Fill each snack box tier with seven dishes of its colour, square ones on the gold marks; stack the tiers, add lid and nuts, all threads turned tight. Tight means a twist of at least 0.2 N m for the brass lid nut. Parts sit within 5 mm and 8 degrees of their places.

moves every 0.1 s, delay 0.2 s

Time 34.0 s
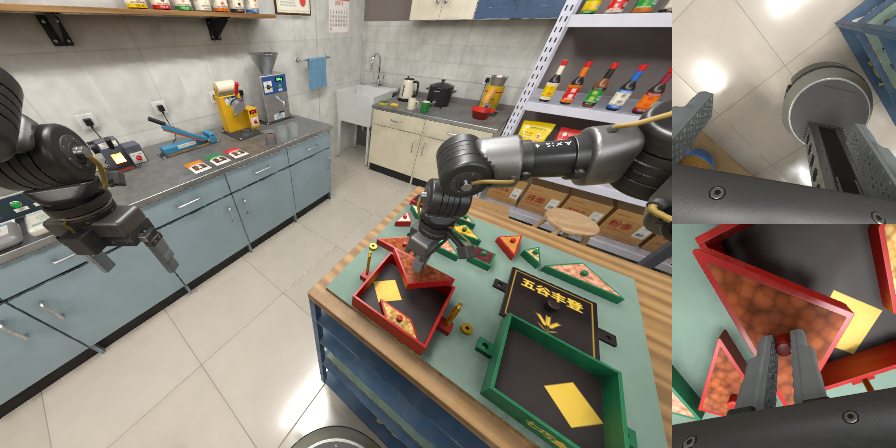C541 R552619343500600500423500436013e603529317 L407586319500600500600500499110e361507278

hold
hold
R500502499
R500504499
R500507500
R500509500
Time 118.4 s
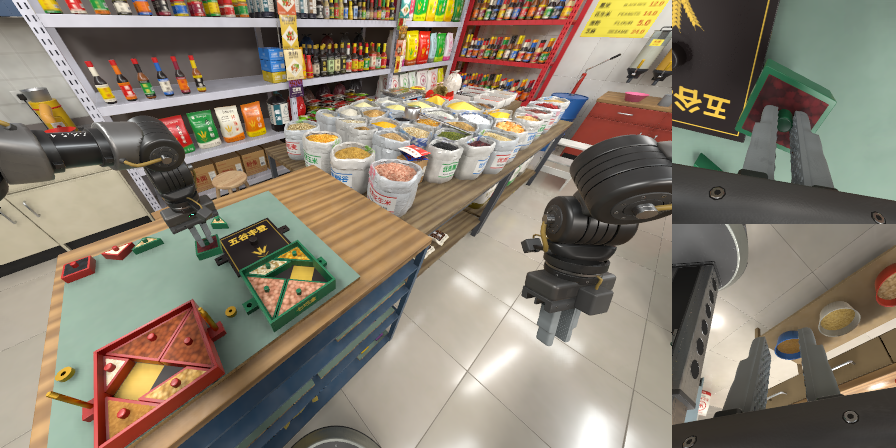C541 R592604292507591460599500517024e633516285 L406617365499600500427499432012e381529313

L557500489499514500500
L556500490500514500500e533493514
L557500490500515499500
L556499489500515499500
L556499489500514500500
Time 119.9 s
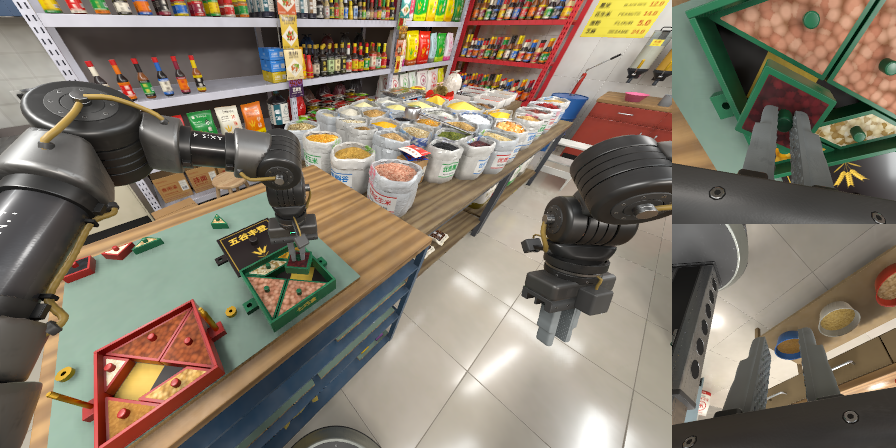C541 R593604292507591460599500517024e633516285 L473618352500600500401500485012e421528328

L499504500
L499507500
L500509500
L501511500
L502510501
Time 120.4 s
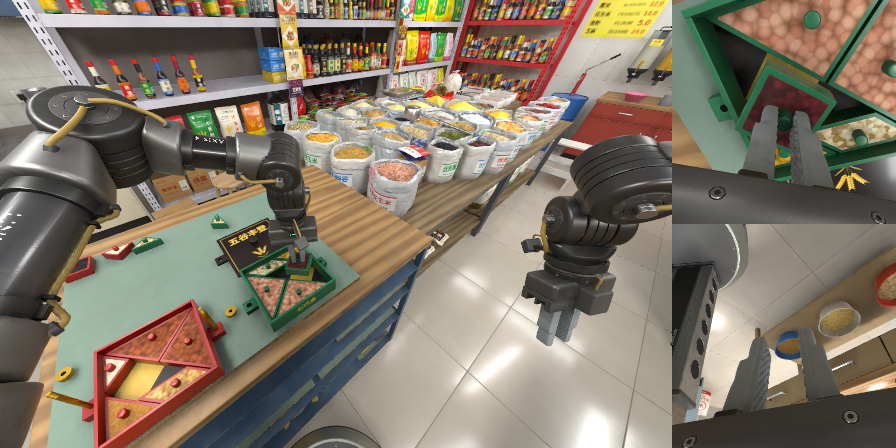C541 R593604292507591460599500517024e633516285 L472620352500600500401500485012e420529328

L501511501
L500511500
L500511500
L500511500
L500510500
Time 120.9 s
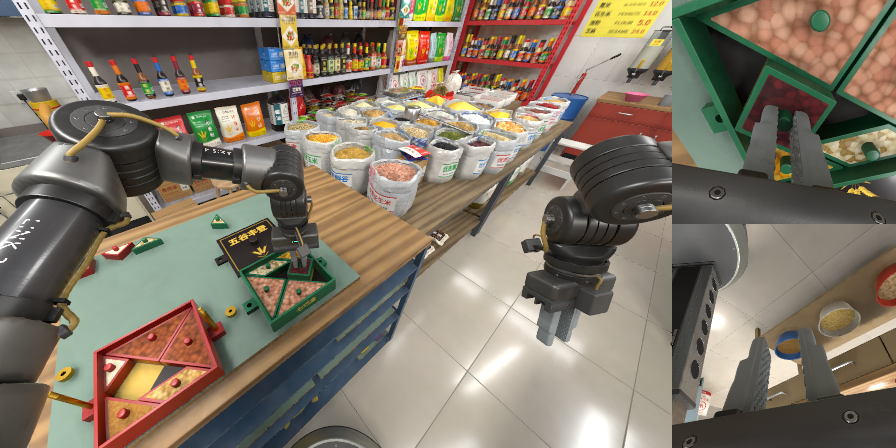C541 R592604292507591460599500517024e633516285 L473627352500600500401500485012e421533329

L500507499e503503501
L500504500e503499500
L500502500
L500501500
hold
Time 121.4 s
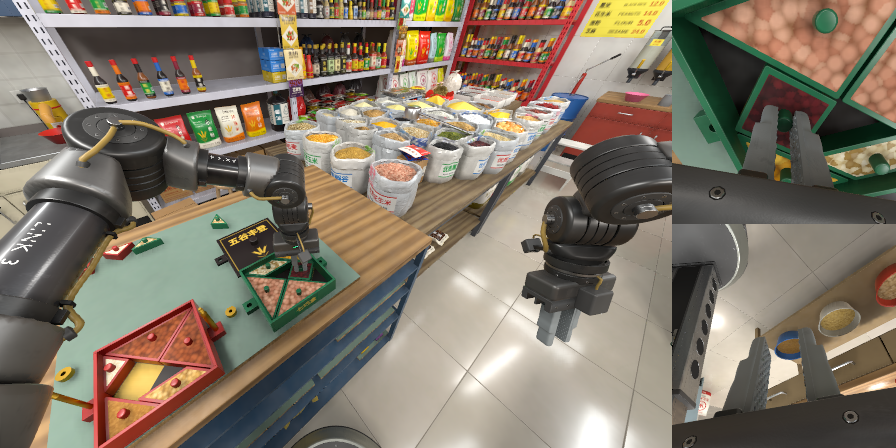C541 R593604292507591460599500517024e633516285 L473631352500600500401500485012e422535330

hold
hold
L500500499500500500512
hold
hold
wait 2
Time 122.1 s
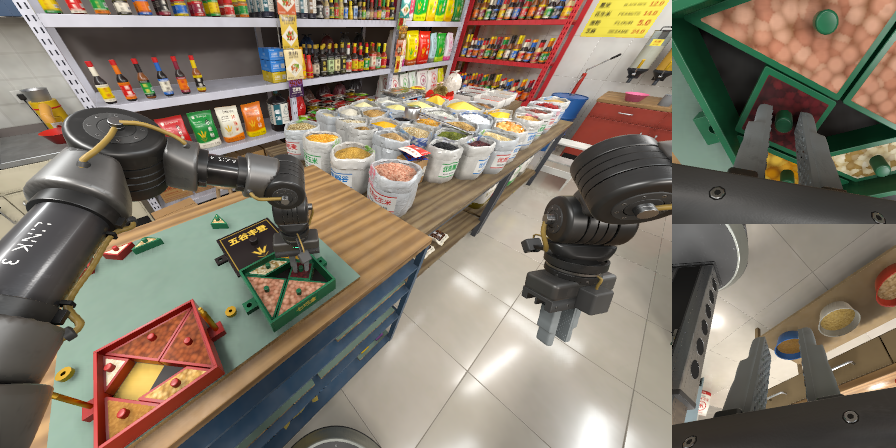C541 R592604292507591460599500517024e633516285 L473631352500600500401500485024e422535330

hold
L500494500
L499487501501501501500
L495483504503502501500
L489482508504503500500
L476487516505507500500
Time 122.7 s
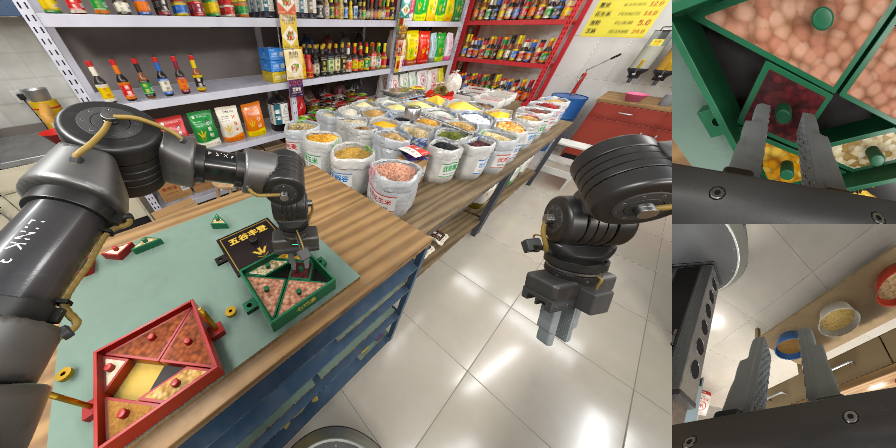C541 R593604292507591460599500517024e633516285 L473628353499600501401499486024e422534329

L465495523506510501500
L457500529508513500500
L454500532509514500500
L452500533510515499500
L451499534511515499500e460501486
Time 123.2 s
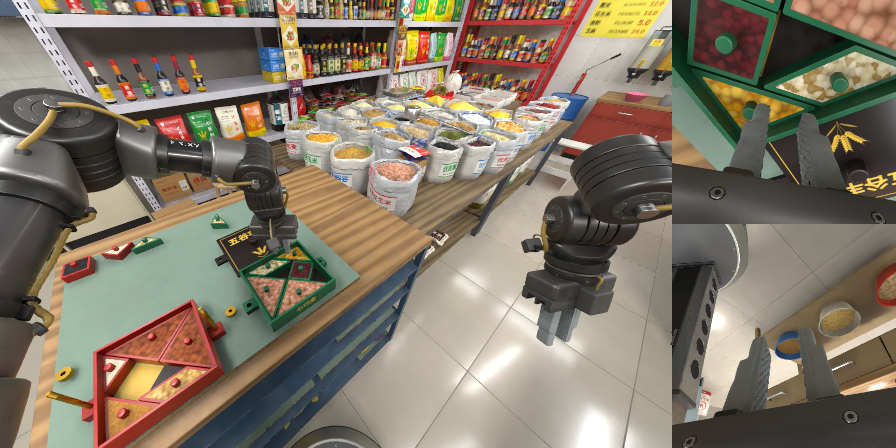C541 R592604292507591460599500517024e633516285 L456623364500599513400500503024e411529326

L452499534511515498500e462502485
L453498533510515498500
L453499533510514497500
L453499534510515496500
L453499533510515496500e469519485
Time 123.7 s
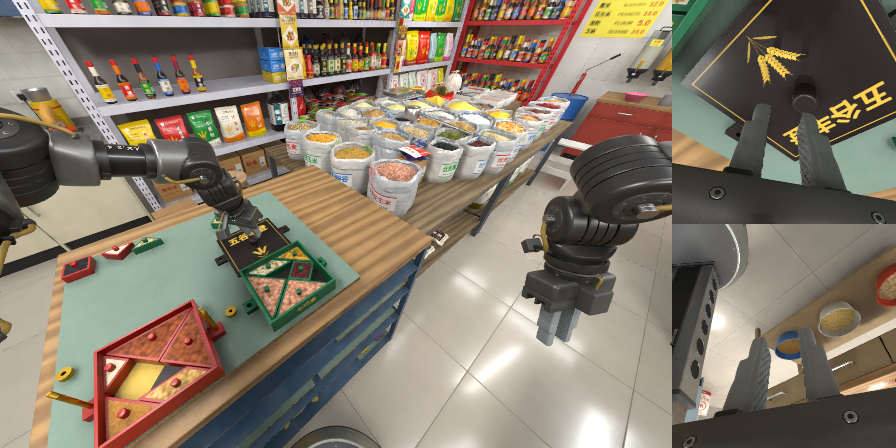C541 R593604292507591460599500517024e633516285 L434623381508596528404500528024e391531320

L453499532510515496500e475520488
L454499532508515496500e486519494
L454498532507515496500e496520501
L458499529505513497500e506521508
L463500525504512497500
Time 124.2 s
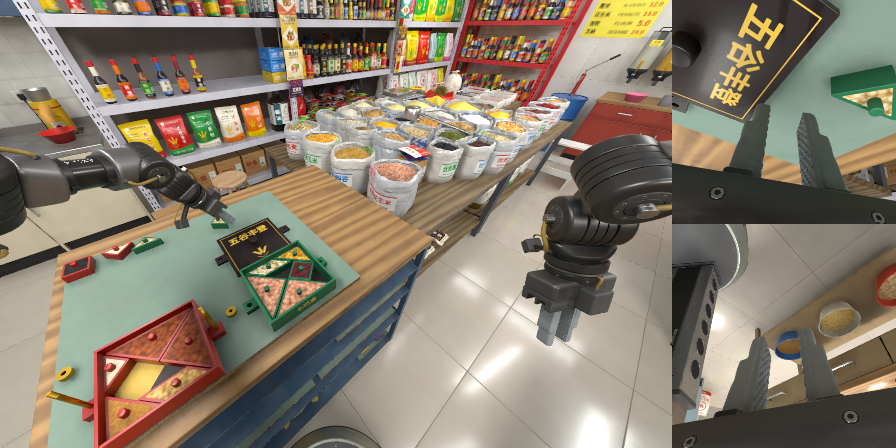C541 R593603292507591460599500517024e633516285 L407622400526588539417500555024e378540314

L474502518503509498500
L484503512502505499500
L493501506
hold
L500499500501500500500
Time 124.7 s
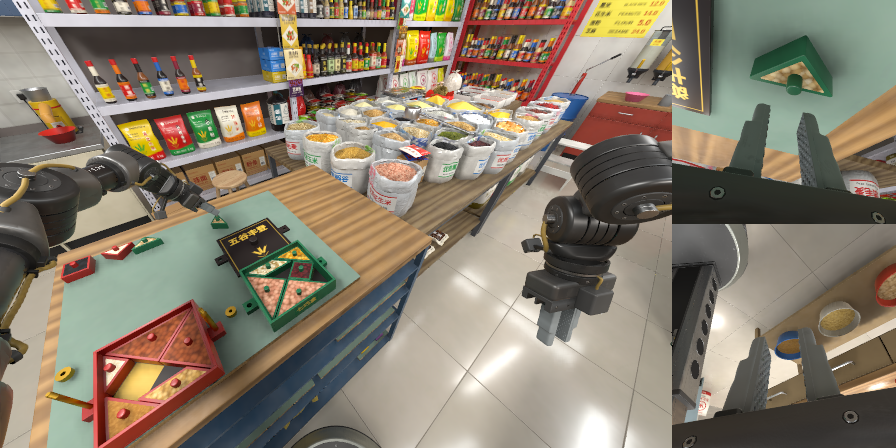C541 R593604292507591460599500517024e633516285 L392623410536585538427501569024e384550320

hold
hold
hold
L500502500
L500504500
L500509500
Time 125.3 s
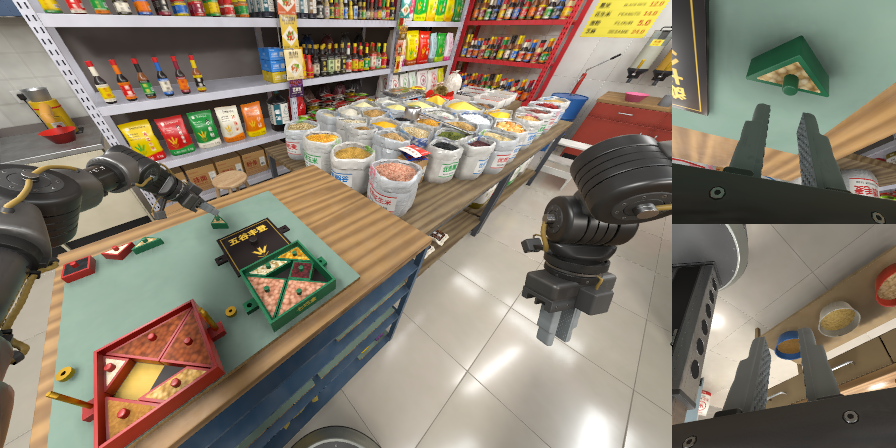C541 R593604292507591460599500517024e633516285 L392623411536585539427500569024e385551320

L500512500
L500514500
L500513501
L500510501
L500506500
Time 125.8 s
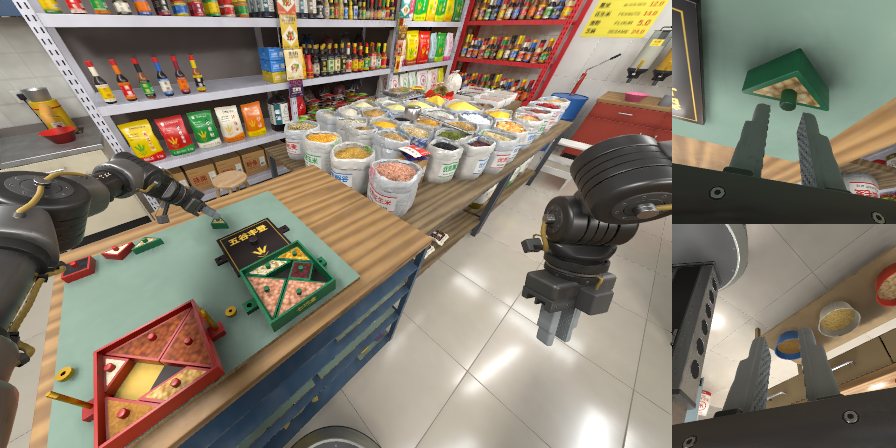C541 R593604292507591460599500517024e633516285 L392628411536585539427500569024e386554320

L500503500
hold
hold
L499499500500500500476
hold
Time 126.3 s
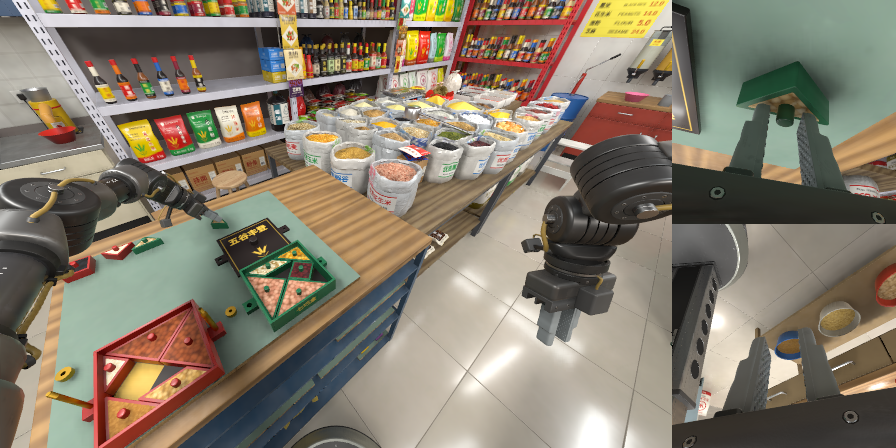C541 R593604292507591460599500517024e633516285 L392631411537585539427500569024e387557321

L500500500
hold
hold
hold
L501494499
L502485498
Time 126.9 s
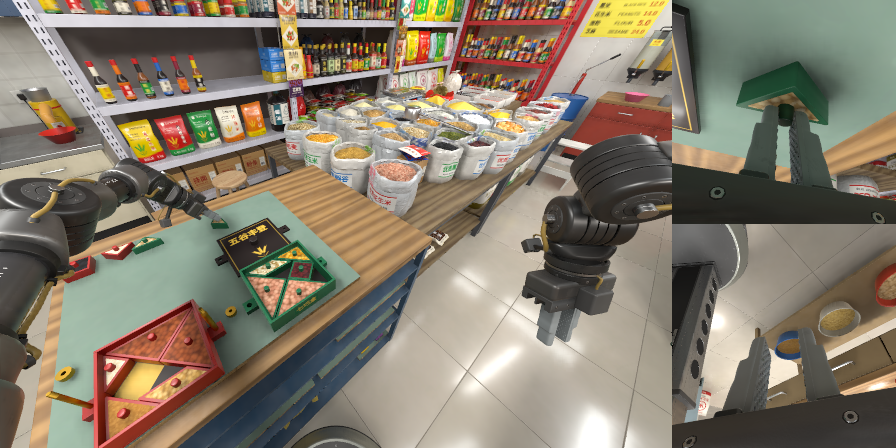C541 R593604292507591460599500517024e633516285 L391631411537585539427500569012e387557321

L509472494
L519465488500501500500
L533468478500502500500
L544477471499502500500
L549488468499503500500
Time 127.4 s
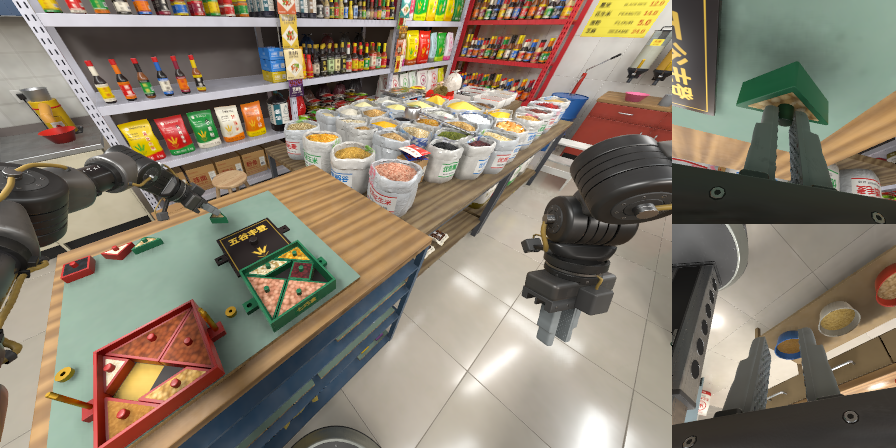C541 R593604292507591460599500517024e633516285 L395621408536585539427500569011e381547317

L551496467
L553500466500503499500
L553501466
L553500466499502499500e502493500
L553500466499503500500
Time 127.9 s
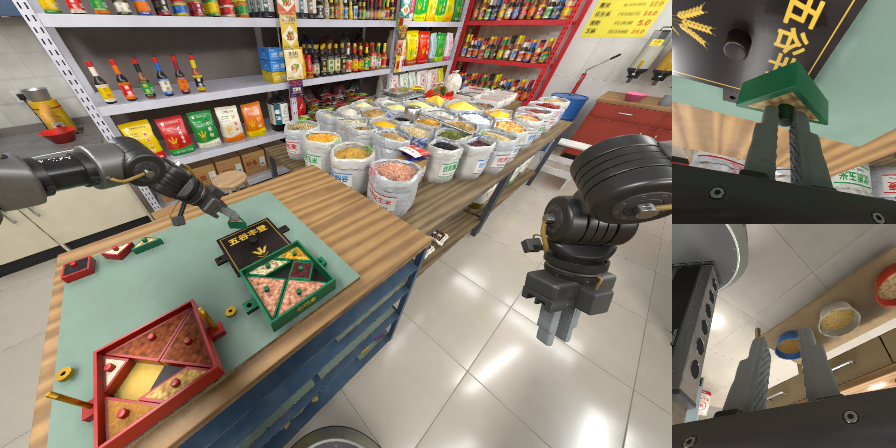C541 R593604292507591460599500517024e633516285 L418615393537585537430499571011e372539309

L552500466500503500500
L553500466500503500500
L552500466
L552500466499502499500
L552500466499503499500e528493517
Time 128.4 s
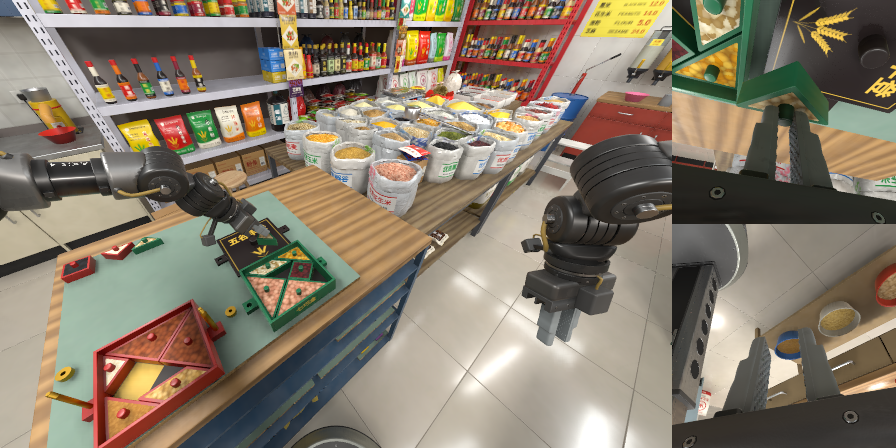C541 R592604292507591460599500517024e633516285 L449615373539585536433499574011e375536312

L553500467500503500500
L549500469500502500500
L544501471500502500500
L531504479
L519506487
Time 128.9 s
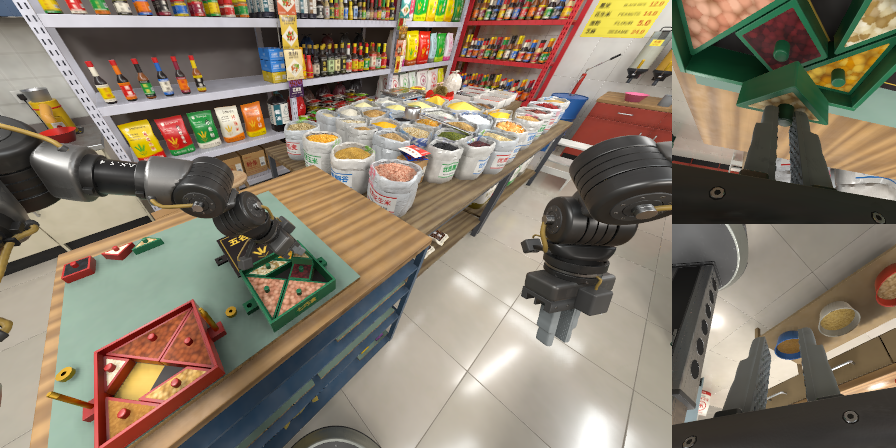C541 R593604292507591460599500517024e633516285 L474616357541585534436500577011e391534321

L509504494
hold
hold
L499500500
hold
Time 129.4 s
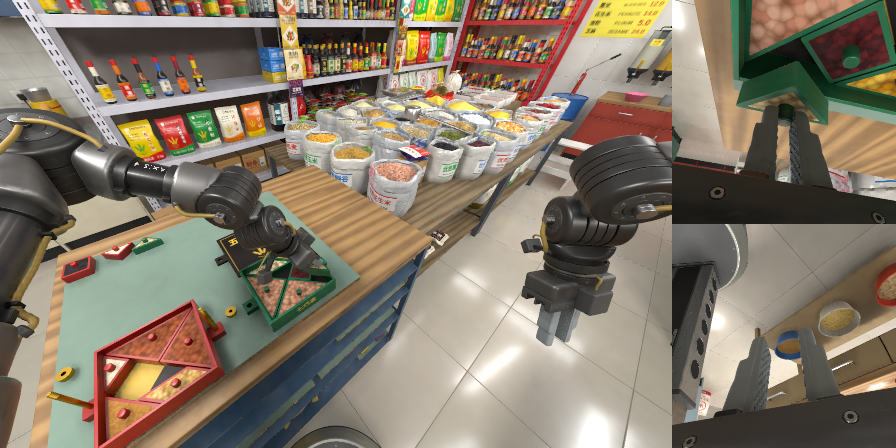C541 R593604292507591460599500517024e633516285 L486617349541585533437500578011e400534325

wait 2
L500501500
L500504500
L500507500
L500510500
L502511500e502505502
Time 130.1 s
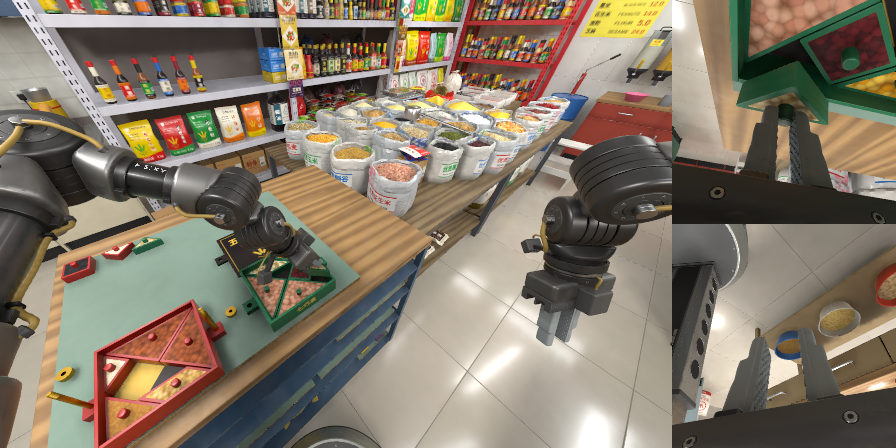C541 R593604292507591460599500517024e633516285 L486618349541585533437500578011e400535325

L503511500
L503510500
L501511499
L500511500
L499511500
